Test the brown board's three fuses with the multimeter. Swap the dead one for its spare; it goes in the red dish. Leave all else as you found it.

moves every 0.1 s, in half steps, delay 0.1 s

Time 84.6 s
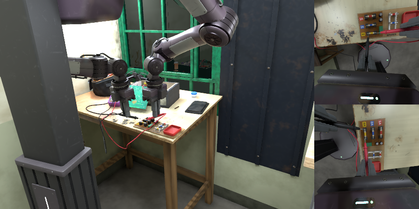C523 R494614483500600501560500580007e543522430 L462614485507600506567500426008e378542443

hold
hold
hold
R500506500 L500506500
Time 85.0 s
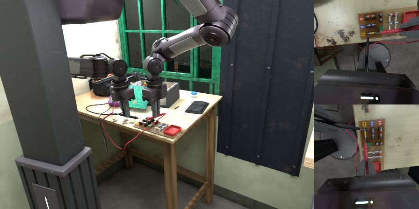C523 R494614483500600501560500580007e543522430 L462614485507600506567500426008e378542443

R503512502 L502512501
R502514501500498500500 L500512500
R500510500 L498510499
R498506499 L498506499
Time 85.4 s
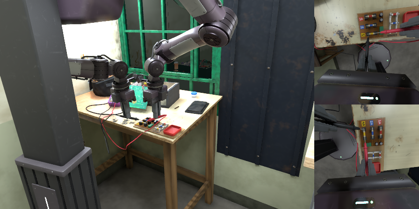C523 R494617483500600500559500581007e542522430 L462616485507600506567500426008e379543443

L498502499
hold
R499502497 L497500498
L497502498
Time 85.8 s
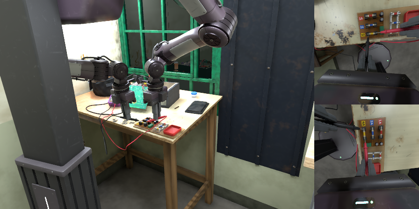C523 R494618483500600501559500581007e542523430 L462617485507600506567500426008e379543443

hold
L497502498499498502500
hold
L497500498499500502500
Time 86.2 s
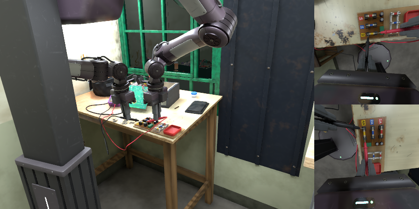C523 R494618483500600501559500581007e542523430 L462617485507600506568500427008e379542443

hold
L498500499
hold
hold
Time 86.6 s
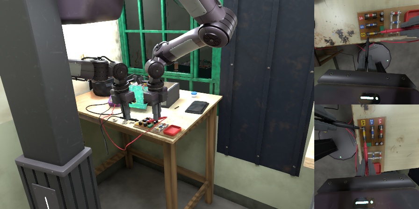C523 R494618483500600501559500581007e542523430 L462617485507600506568500426008e379543443

R498500499
L497502498
R498500496
L497502498
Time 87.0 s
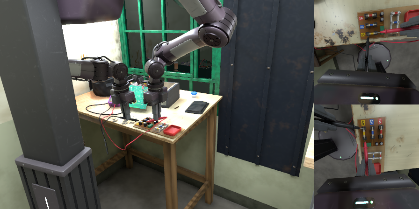C523 R494618483500600501559500581007e542523430 L462617485507600506568500426008e379542443

R499502497498500499500
L497502498
hold
hold
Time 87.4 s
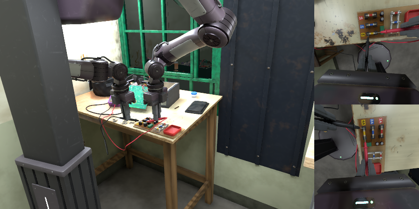C523 R494619483500600500559500581007e542523430 L462618485507600506568500426008e379542443

R498492499 L498494499
R500486500 L498488499
R504484505 L505484506
R508486510 L510484510500498500500
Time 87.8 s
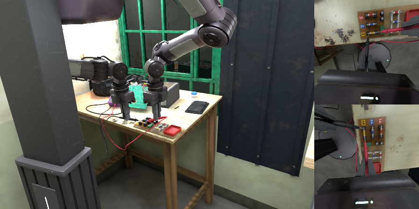C523 R495617483500600500559500581007e543522430 L462616485506600506568500426008e379543443

R512492518 L516490516500496500500
R516498523 L520498521500494500500
R512506518 L515506517
R506512509 L507512507
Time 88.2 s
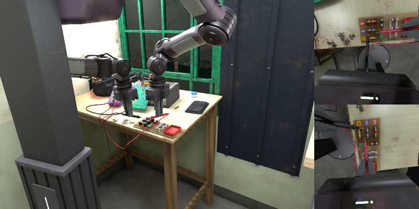C523 R498616488500600500559500581007e542522433 L466615489506600506570500429008e384543445

R502512501 L502512501501500498500
R498510499 L498510499
hold
R499502497 L498502499
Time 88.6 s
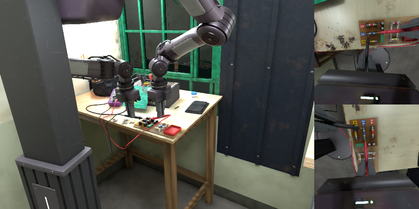C523 R498619488500600500559500581007e542522433 L466618490507600506570500429008e384543446

L498502499
hold
hold
L497502498
R499502497
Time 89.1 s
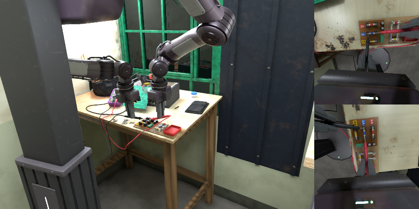C523 R498619488500600500559500581007e542522433 L466618490507600506570500429008e384543445

hold
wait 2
L497502498
hold
R498500499 L497504498
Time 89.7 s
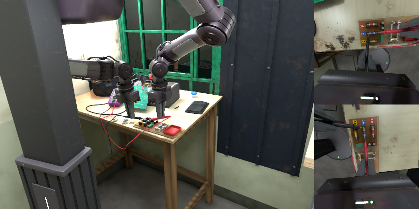C523 R499619488500600500559500581008e542522432 L466618490507600506570500429008e384543445

hold
R499500497
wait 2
R498500499
hold
R498500499
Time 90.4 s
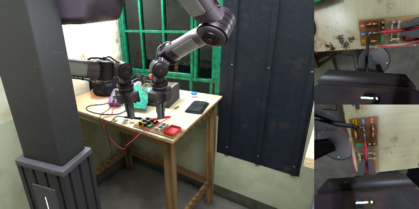C523 R499619488500600500559500581008e542522432 L466619490507600506570500429008e384543445

hold
R498496499 L498496499
R498488499 L498490499
R502484504 L503484502500498500500
R506484509 L507484507
R511488515 L513490513500498500500
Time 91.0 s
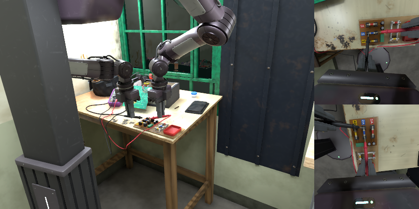C523 R499617489500600500559500581008e542521433 L466616490506600506571500429008e385543446

R516496523 L517496521500496500500
R514504519 L516504519500496500500
R506510512 L509510511
R501512506 L502512504501498498500
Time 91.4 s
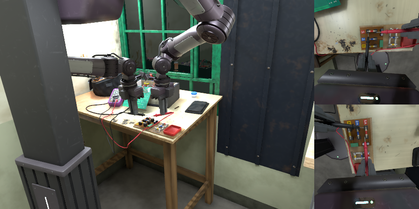C523 R502617493500600500559500581008e541521435 L470617494506600506572500431008e389544448

R500510500 L500510500
R499506497 L499506497
R499504497 L498504499
hold
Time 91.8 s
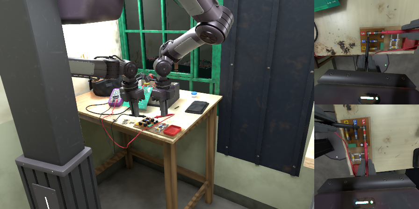C523 R503619493500600500559500581008e541521435 L470619495507600507573500431008e389544448

L497502498499500502500
hold
R498500499
L497502498
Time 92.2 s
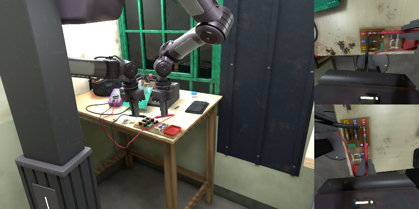C523 R503620493500600500559500581008e541521435 L470619495507600507573500431008e389544448

R498500499
L497502498
R498500499
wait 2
R498484499 L497486498
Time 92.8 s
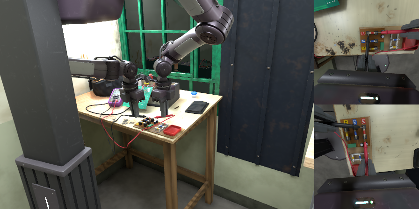C523 R503620493500600500559500581008e541521435 L470619495507600507573500431008e389544448

R498464499e513486506 L493470503
R498434503 L480460522505496496500
R492414512 L459460542510492492500
R482414534e501472542 L442476560515488489500
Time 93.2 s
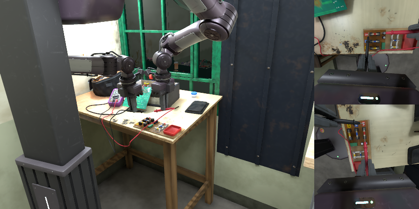C523 R502607495500600501559500581008e544518436 L466612499508599510575500434008e384544447

R470426555e489456573 L434494571516486487500
R465438573500500500500e479448587 L431502576518486488500
R465452583502502504500e470458576 L429502575518486488500
R479488583511506512500 L432500575519486486500
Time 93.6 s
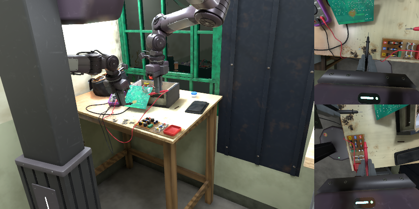C523 R495593510499600501560500580008e540508453 L451611516516596524582501442008e377542441

R498524577520512521500 L433500573518486488500
R520558552524516529500 L437504573518486488500e491498499
R535578531528516529500 L449512574517486490500e501502513
R535586519526514525500 L476528581512490494500e520508538
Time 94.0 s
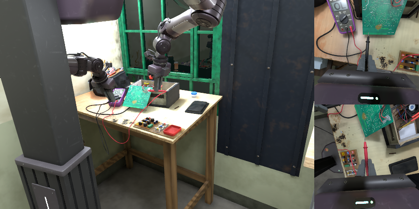C523 R498604523481597518568500573008e541513447 L437613533521590539587500451008e375541440

R526584518521510519500 L504542578506494495500
R510584517512506511500 L520552570
R497580512507504505500 L523556555
R487568513 L518552534
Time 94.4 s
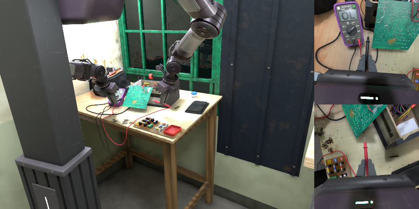C523 R501622528473592528572500570008e535519445 L440624549522588541589499454008e384543453

R483556515 L509544516
R484536513 L502530504
R488522506 L501516498
R494510501 L499506497
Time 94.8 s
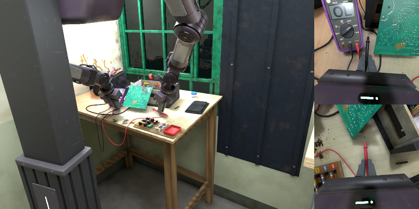C523 R497632531473592529572500569008e524522451 L441632551522588541589499454008e387543458

R498500499 L501500498
hold
R499498497
hold
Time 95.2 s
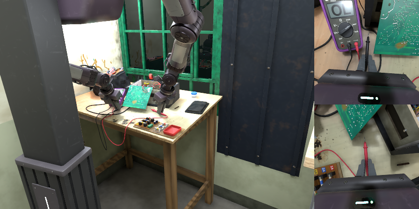C523 R497632531473592529572499569008e523522452 L441632552522588541589499454008e387543459

hold
hold
hold
hold
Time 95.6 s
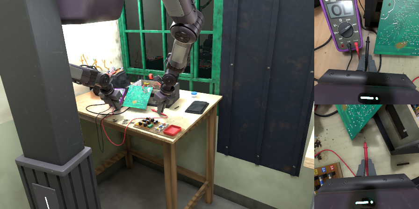C523 R497632531473592529572499569008e523522452 L441632552522588541589499454008e387543459

hold
R499498497500500500510 L498498499502500501510
R499498497500500500509 L498498499502500501509
L499498497500500500500
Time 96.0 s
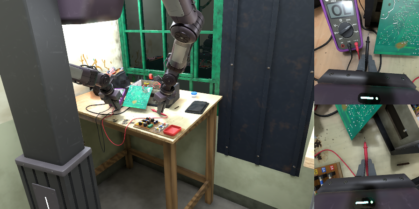C523 R497632531473592529572499569008e523522452 L441632552522588542589500454010e387543459

hold
hold
R499494497 L499488497
R499488497 L498472496
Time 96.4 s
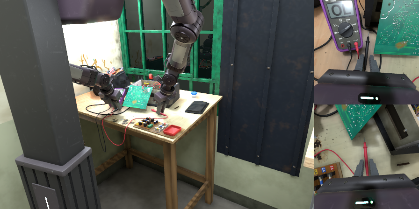C523 R497632531473592529572500569017e523522452 L441631551522588542589500454017e387543458

R499476497 L497448491500502500500
R499466497 L497424483500506500500
R501454496 L508428474501520498500
R499446494 L526452462502538494500
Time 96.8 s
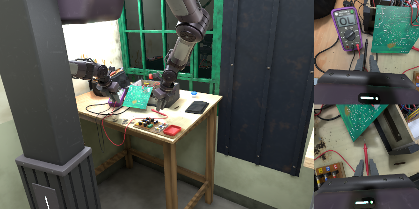C523 R497625531473592529572499569017e530521449 L442618548525588540585500447017e382543452

R495446487501498503500 L535476456501550491500
R488454472501496503500e541486475 L536492454500552493500
R483468457502494504500 L536498454502552494500
R480482448504492505500 L536500454503554492500
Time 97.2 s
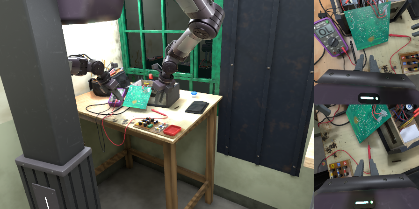C523 R495615526471591529570500571017e539518442 L450615538543586528558497419017e379543452

R476494443504490505500 L537498453501554491500
R476498443504490505500 L536498452500552493500
R476500443504492505500 L534500453500552493500
R476500443504492505500 L532500454501554491500
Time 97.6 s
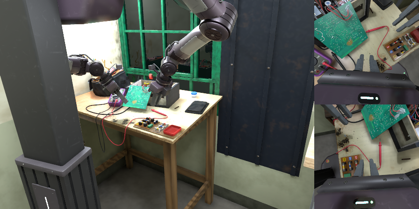C523 R490615513465589529565500576017e545519432 L458615528556583508521495402017e379542459

R475498444505492503500 L530498453501554491500
R477498445505492503500 L530498453500552493500
R478508451502492504500 L531498451502552494500
R479518464502494504500 L531498451502552494500
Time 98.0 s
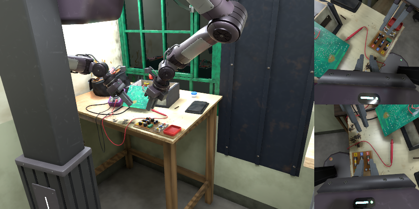C523 R485615501461587529560500580017e548519424 L465615518559579485479497402017e382541469

R481524482 L529500454500552493500
R485528497 L525500457500550493500
R489522505 L519498465502538494500
R493514503 L511498476502526497500
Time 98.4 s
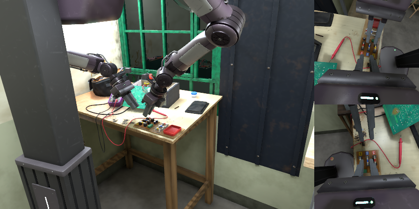C523 R482621500460587530559500581017e545522424 L471615509554577465446499416017e389538478

R496506499 L505498486501514498500
R499502497
hold
L499498497
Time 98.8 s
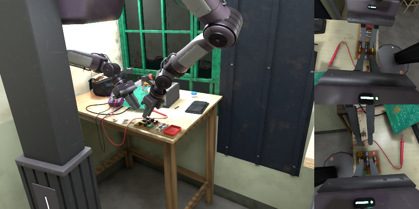C523 R481622500460587530559500581017e545523425 L472615507552577462441500419017e390537480

hold
L498500499500500500529
R500500500 L506506495
R502500501 L517514490
R502500501502498501500 L522520486
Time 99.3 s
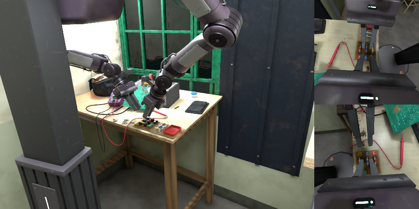C523 R482622500460587530559500580017e545523425 L474617506552577462441500419022e392537480

L521524483
R498502499500500500500 L519522484
R497506501 L516518484
R493510503 L513514487
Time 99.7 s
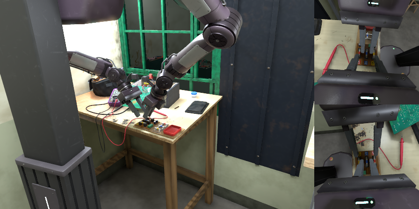C523 R482623501459586530559500581017e544523425 L478622503552577462441500419046e396537480

R491512503 L513512487
R493512503e491502516 L508512491
R497510501 L502512494
R497508501 L499510497
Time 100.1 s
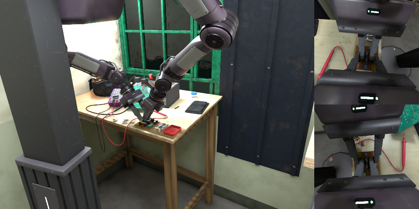C523 R481626501459586530559500581017e542524427 L480625501552577462441500419046e399537480

R498506499 L498510499
R499504497 L498514499
L498518499
R500502500
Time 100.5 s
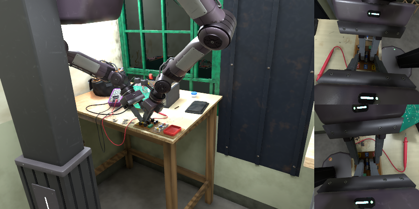C523 R480627501459586530559500581017e542524428 L481625501553576461441500419046e400536481

hold
hold
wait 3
R502500501
R503500502
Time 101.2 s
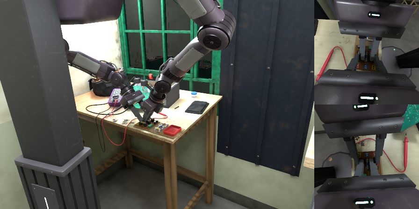C523 R480627501460586530559500581017e541524428 L481625502553576461441500420046e400536481

hold
hold
R500498500500500500483
hold
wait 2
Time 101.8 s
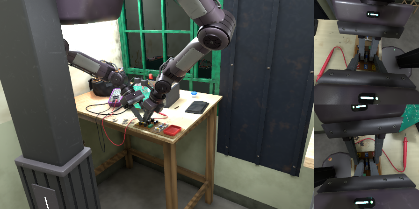C523 R481627501460586530559500581013e542524428 L481625502553576461440500420046e400536481

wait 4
R500496500
R500494500
R500490500
R498486499
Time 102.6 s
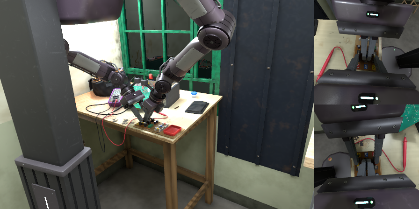C523 R481627502460587530559500581004e542524428 L481625502553576461440500420046e400536481

R501486498
R503488499
R503486499
R501488498
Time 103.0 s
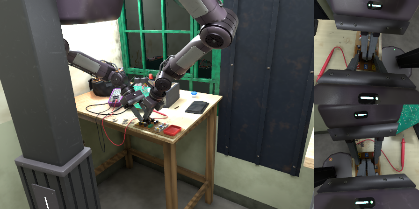C523 R481624501460586530559500581004e544523427 L481625502553576461440500420046e400536481

R501494498
hold
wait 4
R500502500
hold
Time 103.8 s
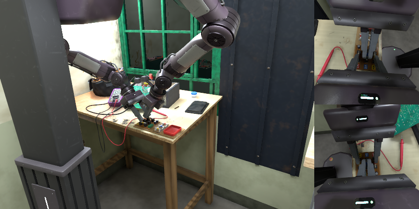C523 R481623501460586530559500581004e544523427 L481625502553576461440500420046e400536481

R498500499
hold
hold
R509494494
